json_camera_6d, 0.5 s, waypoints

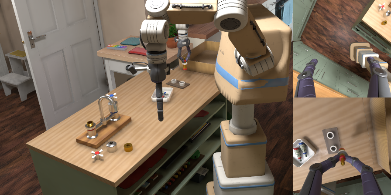R 243 -240 2303, 10 89 45, 83 -33 45, 10, tips 0 -13 145, 0 14 146. L 42 22 1122, 8 89 45, 1 -45 89, 126, tips 0 75 146, 0 -74 147. Base. Camera 1015, -10 -89 -45
{"right": {"position": [0.243, -0.240, 2.303], "rotation": [-0.550, -0.330, 0.767, 0.829, -0.326, 0.454], "gripper": 0.010, "thumb": [0.000, -0.013, 0.145], "index": [0.000, 0.014, 0.146]}, "left": {"position": [0.042, 0.022, 1.122], "rotation": [-0.997, 0.064, 0.046, 0.012, -0.455, 0.891], "gripper": 0.126, "thumb": [0.000, 0.075, 0.146], "index": [0.000, -0.074, 0.147]}, "base": [0.000, 0.000, 0.000]}

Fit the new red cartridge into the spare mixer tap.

{"right": {"position": [0.244, -0.240, 2.305], "rotation": [-0.554, -0.327, 0.766, 0.826, -0.329, 0.457], "gripper": 0.000, "thumb": [0.000, 0.001, 0.140], "index": [0.000, -0.007, 0.137]}, "left": {"position": [0.044, 0.020, 1.123], "rotation": [-0.997, 0.064, 0.046, 0.012, -0.455, 0.891], "gripper": 0.126, "thumb": [0.000, 0.075, 0.146], "index": [0.000, -0.074, 0.147]}, "base": [0.004, 0.004, 0.020]}
